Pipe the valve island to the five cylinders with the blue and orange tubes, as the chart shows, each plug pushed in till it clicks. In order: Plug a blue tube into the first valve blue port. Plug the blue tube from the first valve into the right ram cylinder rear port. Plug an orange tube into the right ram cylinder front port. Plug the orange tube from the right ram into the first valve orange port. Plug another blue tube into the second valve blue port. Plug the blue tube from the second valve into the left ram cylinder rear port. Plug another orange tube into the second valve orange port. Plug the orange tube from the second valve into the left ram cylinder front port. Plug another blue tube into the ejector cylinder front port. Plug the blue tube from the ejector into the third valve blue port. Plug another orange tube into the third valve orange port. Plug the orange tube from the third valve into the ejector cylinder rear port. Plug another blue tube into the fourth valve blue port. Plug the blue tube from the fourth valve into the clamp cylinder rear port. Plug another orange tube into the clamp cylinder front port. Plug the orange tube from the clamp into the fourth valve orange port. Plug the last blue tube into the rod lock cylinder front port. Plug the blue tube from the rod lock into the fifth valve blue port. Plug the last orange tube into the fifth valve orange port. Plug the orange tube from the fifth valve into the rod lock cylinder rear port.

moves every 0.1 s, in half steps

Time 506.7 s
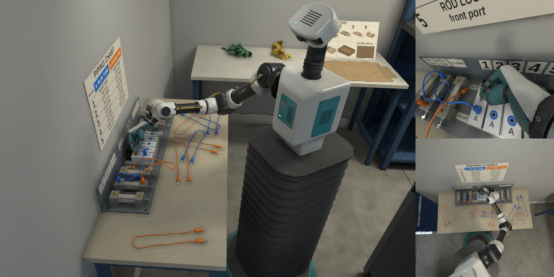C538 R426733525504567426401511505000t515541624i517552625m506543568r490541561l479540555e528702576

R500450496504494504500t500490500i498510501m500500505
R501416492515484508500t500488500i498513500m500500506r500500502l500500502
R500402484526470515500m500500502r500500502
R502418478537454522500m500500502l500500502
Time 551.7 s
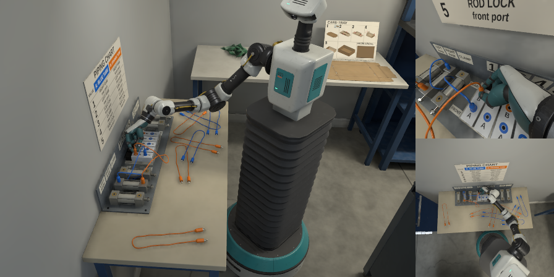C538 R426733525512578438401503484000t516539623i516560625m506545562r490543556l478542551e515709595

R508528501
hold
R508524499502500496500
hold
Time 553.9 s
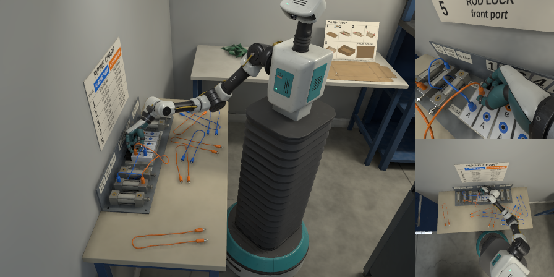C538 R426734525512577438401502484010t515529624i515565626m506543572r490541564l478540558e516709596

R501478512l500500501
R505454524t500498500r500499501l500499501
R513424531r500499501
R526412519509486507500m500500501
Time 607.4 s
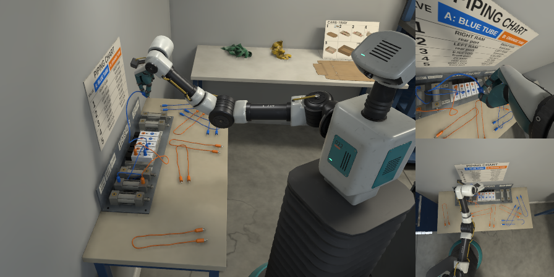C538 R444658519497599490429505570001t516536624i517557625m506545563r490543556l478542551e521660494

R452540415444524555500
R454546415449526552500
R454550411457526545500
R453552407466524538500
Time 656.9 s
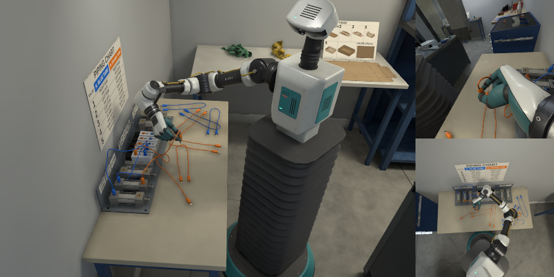C538 R478706512575565495494501400003t515534624i516558625m507545562r490543555l478542551e503682587

R549482416502510500500
R534484410504518500500
R514486406504526498500
R494488406504530498500
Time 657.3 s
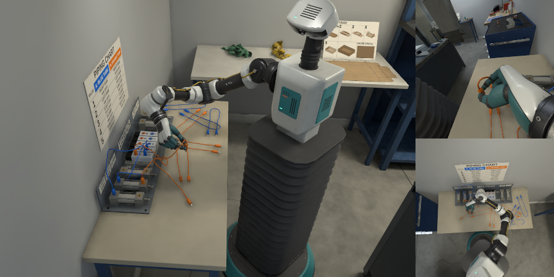C538 R483703494575565487481504402003t515534624i516558625m507545562r490543555l478542551e505691580

R480490408504534500500
R472490409504538500500t501510497i502489496
R462494412504540500500t501512496i502487495
R451502419504540498500t501514496i502485495
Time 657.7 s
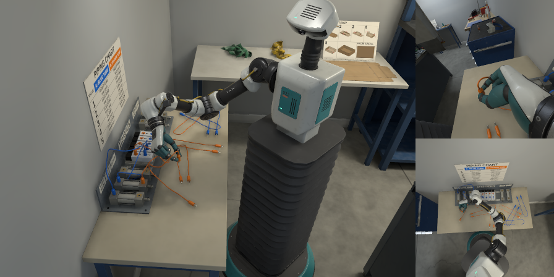C538 R476702475571564471457507410003t515534624i516558625m507545562r490543555l478542551e506701564

R437512437504540498500t501516495i503483494
R424520454504536498500t501518494i503482493
R416528469504532500500t502519493i504480492
R411532480504528500500
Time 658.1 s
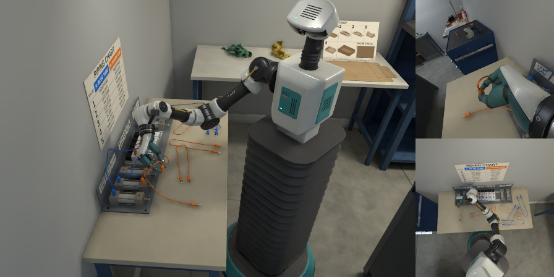C538 R460707465564564456437510423001t515535624i522557626m507545562r490543555l478542551e507704550

R412536486504522500500
R414540487502514500500
R424552488t503510496i496491495
R435564491i496491496
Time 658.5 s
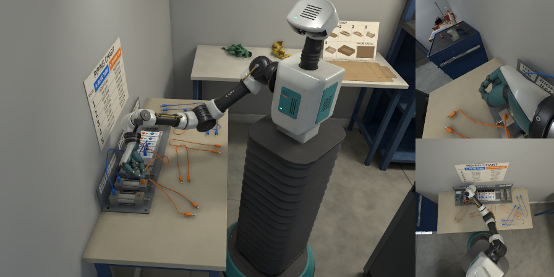C538 R444716462561563452431511428000t511544621i519548623m507545562r490543555l478542551e503699540

R459556496t503496503i495504503m500498512r500498511l501497509
R484530500
Rt505499503i499501501r500499508
R502498504t503503501
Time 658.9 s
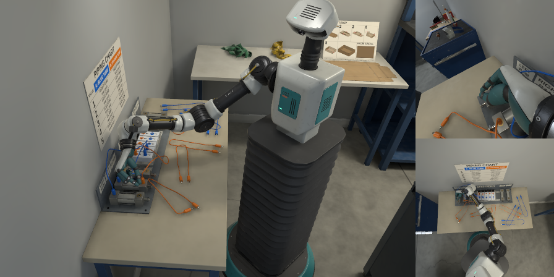C538 R440722462560564452431511428000t514539624i517552626m507543574r490540566l479539559e501696535

Rt502503499i501495498
Rt502505498i501494498m500500498r500500498l500500498
Rm500500497
R504484500t501502499i500498499m500500498r500500498
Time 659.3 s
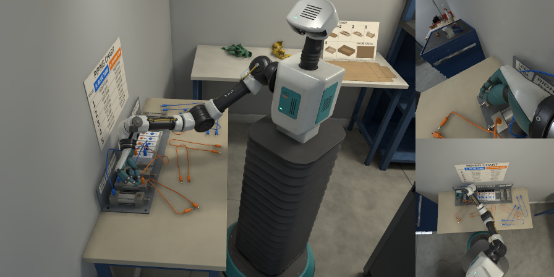C538 R440722462560564452431511428000t514540624i517551625m507543572r490540564l479539558e501696535

R508468501t501495500i499506501m500500501r500500501l501500500
R523456508503490508500t501488500i498514500m500500502l500500502
R544456515508478519500t501488500i499515500m500500502r500500502l500500502
R559464520512462535500
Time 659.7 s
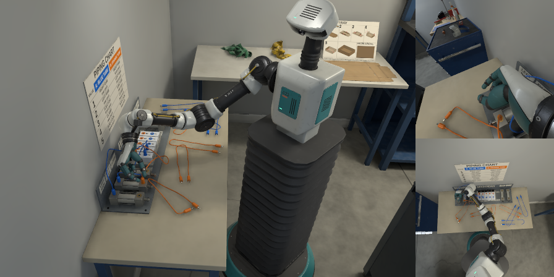C538 R445715464558571460437508422010t515529624i515564625m507543574r490540566l478539559e501697538

R565478521513448547500
R564488519510440555500
R564494519504436558500
R563496521496436559500
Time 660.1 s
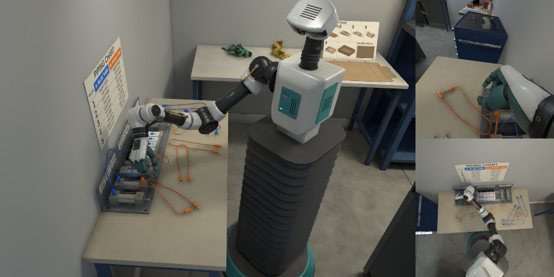C538 R456714469538591484472495404013t515527624i516567625m507543574r490540566l478539560e505701539

R563500523488438558500
R561506525482438554500
R559510526475438551500
R553514524469438548500
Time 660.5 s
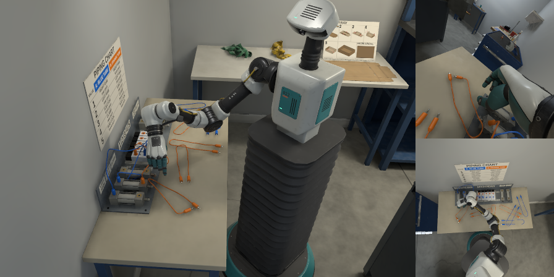C538 R467716474508598481520480404014t515527624i516567625m507543574r490540566l478539560e510707549

R547520523463438544500
R539526522458438539500
R534528520453438533500
R524526517455444527500
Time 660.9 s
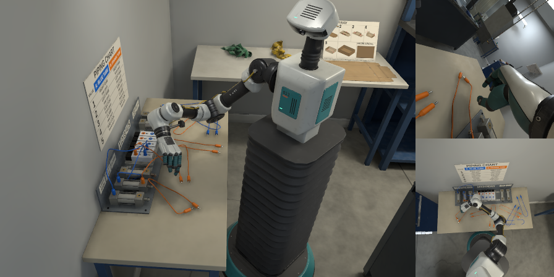C538 R474721478496589454563467430014t515527624i516567625m507543574r490540566l478539560e513706566

R515522512458454519500
R509514507467466512500
R504508504479476506500
R502500500488488503500
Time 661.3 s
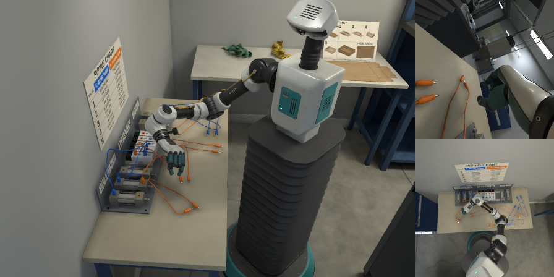C538 R475723478501578437579460453014t515527624i516567625m507543574r490540566l478539560e512704569

hold
hold
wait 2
R502498500
R502500500502498500500
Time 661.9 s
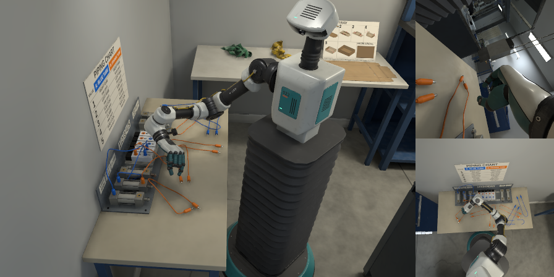C538 R475724478502577436579460454014t515527624i516567625m507543574r490540566l478539560e512704569

hold
hold
hold
B499499500
B495494500
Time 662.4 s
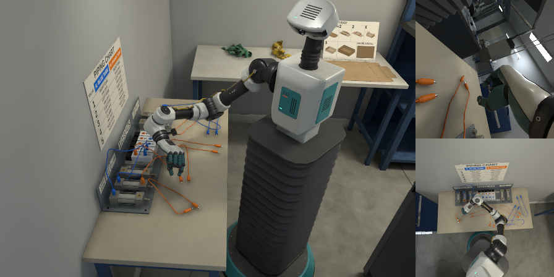C538 R475724479502577437579460454014t515527624i516567625m507543574r490540566l478539560e512704568

B489487500
B483480500
B479476500
B478475500
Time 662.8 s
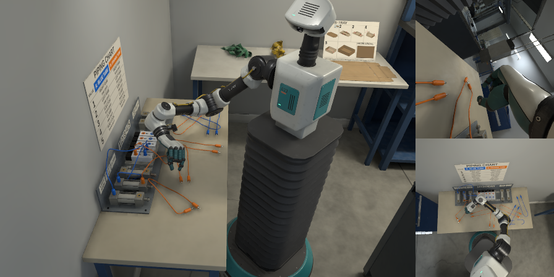C538 R475724488502577437579460454014t515527624i516567625m507543574r490540566l478539560e512704579

B481478500
B487485500
B494493501
hold
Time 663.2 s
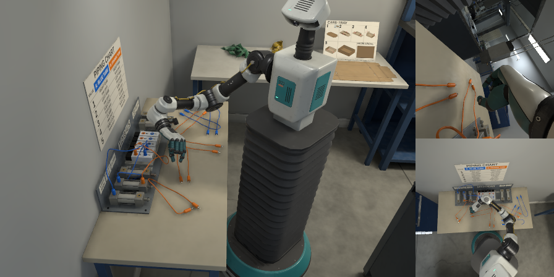C538 R475724498502577436579460454014t515527624i516567625m507543574r490540566l478539560e512705587

hold
hold
hold
hold
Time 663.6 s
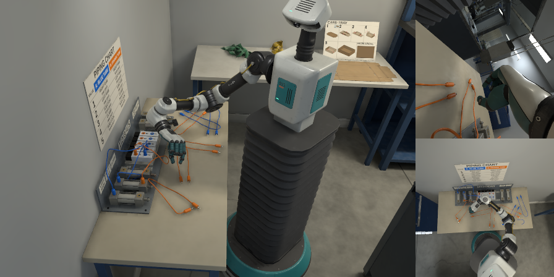C538 R475724497503577437579460454014t515527624i516567625m507543574r490540566l478539560e512705587

hold
hold
hold
hold
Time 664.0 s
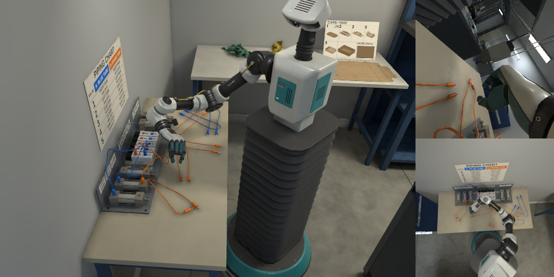C538 R475724497502577437579460454014t515527624i516567625m507543574r490540566l478539560e512705587

hold
R504498502499494506500
R509502505496488515500
R522512514491478529500
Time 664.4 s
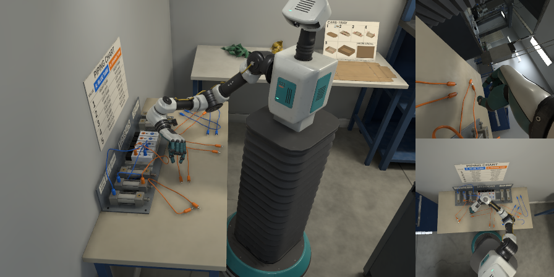C538 R475724497502577436583463458014t515527624i516567625m507543574r490540566l478539560e512705587

R537524526487468542500
R551534539481460548500
R555542544477458549500
R547550527476464541500
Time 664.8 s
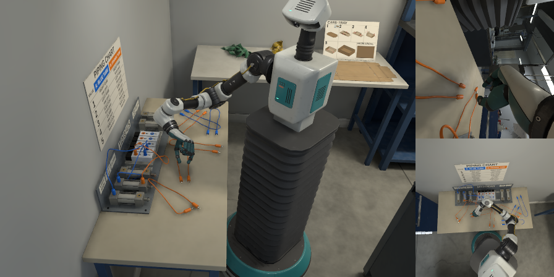C538 R483731504496568427598488483014t515527624i516567625m507543574r490540566l478539560e516704596

R533554504481472528500
R517544488490484515500
R504530483
R501514488
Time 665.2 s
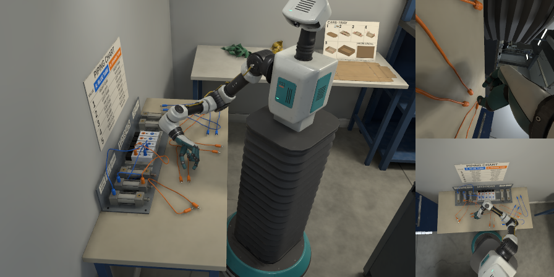C538 R488739503497560420600500497014t515527624i516567625m507543574r490540566l478539560e522709593

hold
hold
hold
R501506490
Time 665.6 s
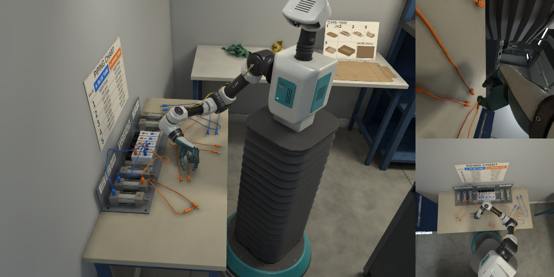C538 R487740503497560420600500497014t515527624i516567625m507543574r490540566l478539560e522710592

R498516480
R497526474
R499528476
R500524484
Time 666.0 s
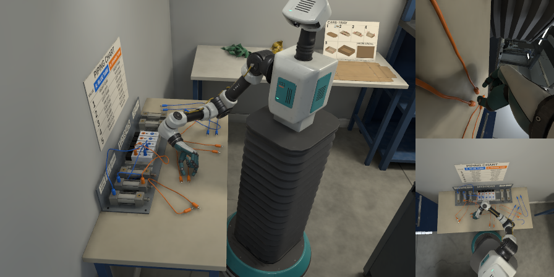C538 R487745499497560420600500497014t515527624i516567625m507543574r490540566l478539560e524713586

R501520492
R502516498500500500500
R502512500
R502506500
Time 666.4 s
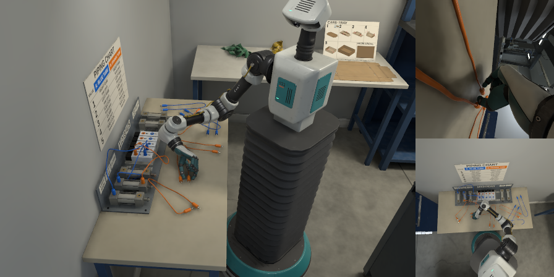C538 R487749498498560420600500497013t515527624i515567625m507543574r490540566l478539560e525715583

hold
hold
R500498498t501500501
R500494498t501504500i500496500
hold
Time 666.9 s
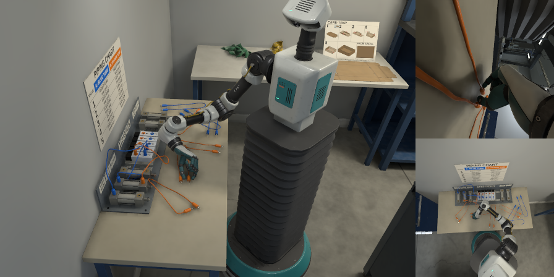C538 R487749498498560420600500497011t515529624i515565625m507543574r490540566l478539560e525715583

Rt500505500i500495500
Ri500495500
R504496500t500503500i501495500
Rt500504500i501495500
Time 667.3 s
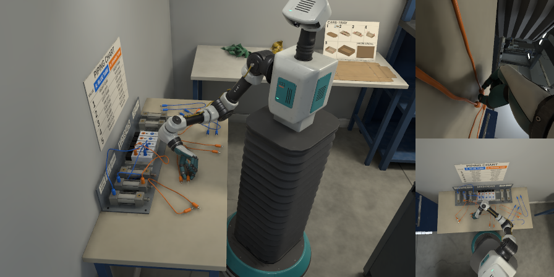C538 R487748498497560420600500497004t515533624i516560626m507543574r490540566l478539560e525715583

Rt500504500i501495500
Rt501507498i501492497r500500499l500500499
Rt502516494i503483493m500500497r500500497l501500497
Rt503523490i504477489
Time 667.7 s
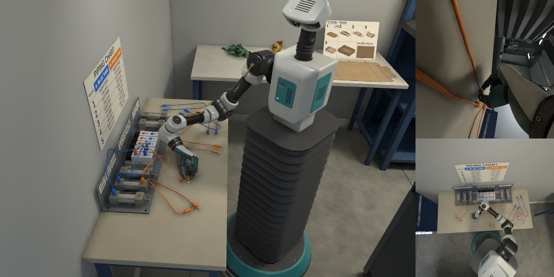C538 R487748498497560420600500497001t515534624i517557625m507543572r490540564l479539558e525715583

Ri504479490m500500497r500500497l501501497
Rt503523491i504477490m500500497r500500497
Rm500500497r500500497l500500498
Rm500500497r500500497l500500498
hold
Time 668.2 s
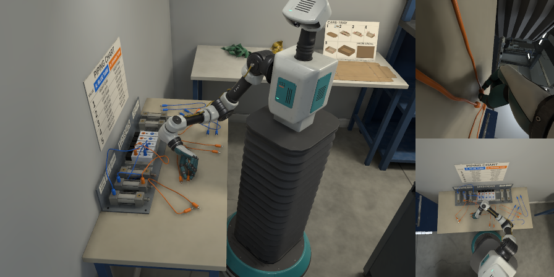C538 R487748498497560420600500497001t515535624i516557625m507543567r490540559l479540554e525715583

Rm500500497r500501497l500501498
R500488500
R500472500m500500497l500501498
R494444505500502500500m500501498r500501498
R483412512502504500500
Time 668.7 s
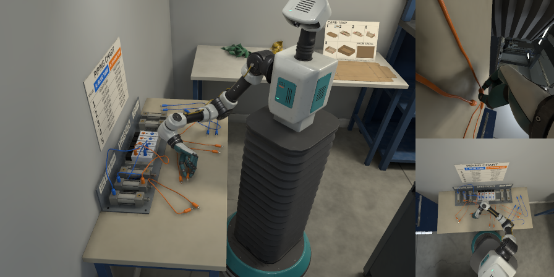C538 R486743498497560420600500496001t515535624i516557625m507544564r490541557l478541552e523713585

R472394517510520499500
R464398520524544495500i504478490m500501499r499501499l500501499
R460416523533564490500
R456432523537574486500
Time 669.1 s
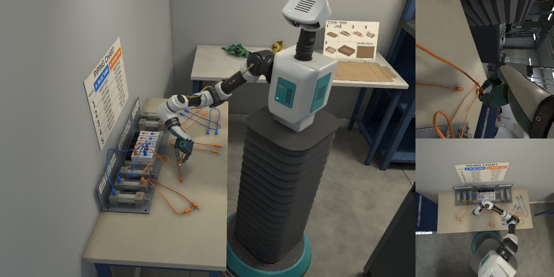C538 R478725503480571433596499471002t515535624i518557625m507545563r490542556l478542551e515702598

R454448523534574482500
R450458522532574478500
R446466524529574475500
R442472524527576471500
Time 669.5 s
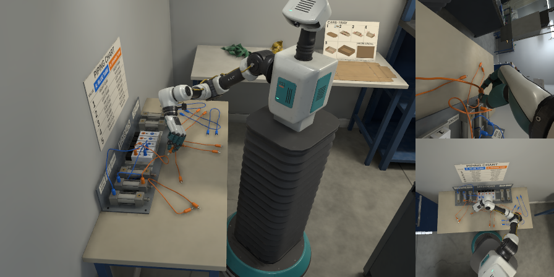C538 R468717509466587466569499428002t515535624i519557625m507545563r490543555l478542551e511697601

R441478527523574467500
R441484527516574464500
R439488529512574462500
R439490531510574463500t504523491
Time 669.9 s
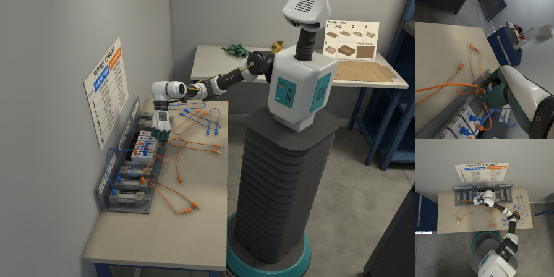C538 R456714516478597493524498403002t515535624i519557625m507545563r490543555l478542551e508696596

R439492533504574461500
R441494533498574462500
R441496535494574462500
R443498532488574463500
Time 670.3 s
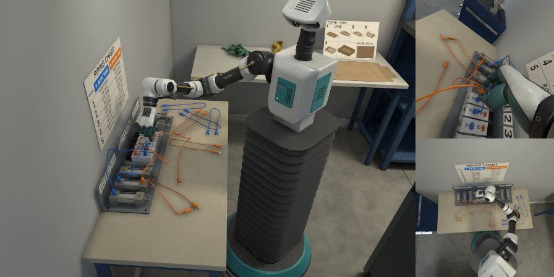C538 R444714523504600497474498404002t515535624i519557625m507545563r490543555l478542551e504692597

R445500534484574464500
R451504534478574468500t505523491
R453504533475574471500
R457508533471574475500
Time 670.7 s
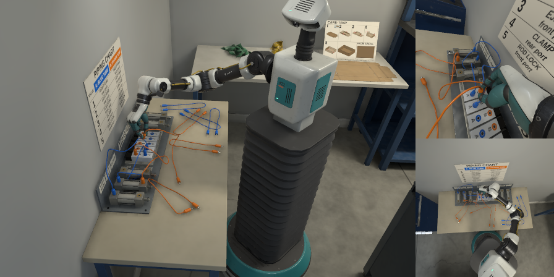C538 R434715529521595477429498430002t516535624i519557625m507545563r490543555l478542551e505686604

R461514530469574477500t502524491i502477489
R467522530466574482500
R475534525468564487500
R482550518475548493500t501521492i504479491r500501500
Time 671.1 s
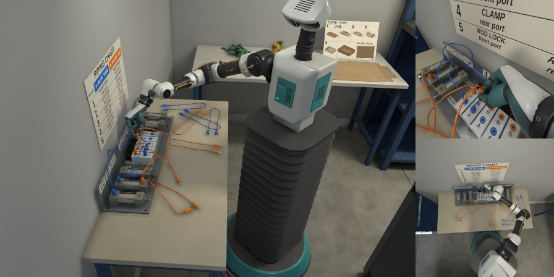C538 R427719534514584448404499471002t516535624i516557625m507545563r490543555l478542551e509682614

R487554509484530498500t501524491i504477490
R494546503t501517494i503483493
R498528500498504500500t500510497i501489496
R502512498t501510497
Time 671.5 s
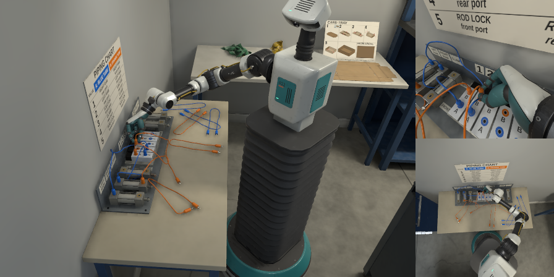C538 R424728536508580440401498484002t516535624i516558625m507545563r490543556l478542550e513689613

Rt500511496i502488496
hold
hold
hold
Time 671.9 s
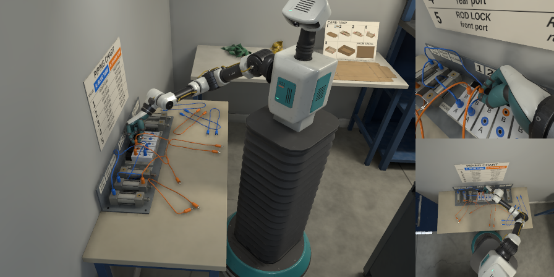C538 R424729535508580440401498485003t515534624i516558626m507545563r490543556l478542550e514690612

hold
hold
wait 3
R502496498
R502492496
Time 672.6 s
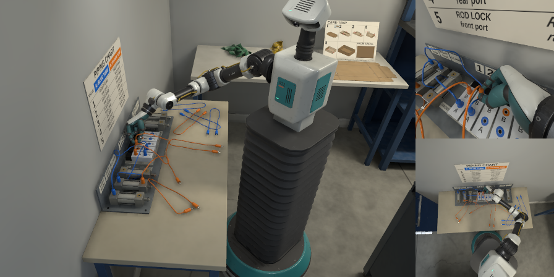C538 R424729535508580440401498485003t515534624i516558626m507545563r490543556l478542550e514690612

R501488492
R501480488
R500476486
R503468488
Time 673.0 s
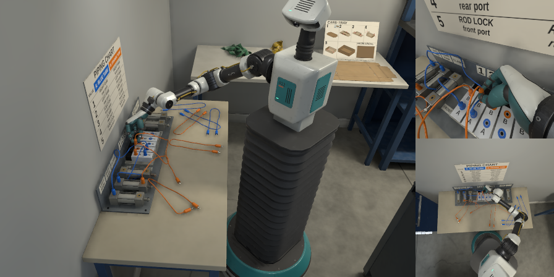C538 R424726534508580440401499485003t515534624i516558626m507545563r490543556l478542550e513690611

R503464490
R505464493
R504466496
R504474500
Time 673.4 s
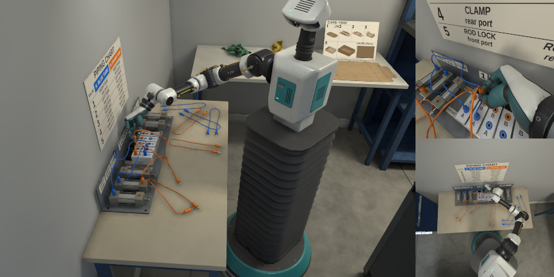C538 R425720532508580440401498485003t515534624i516558626m507545563r490543556l478542550e511687613

R502480500
R504488498
R502492498
hold
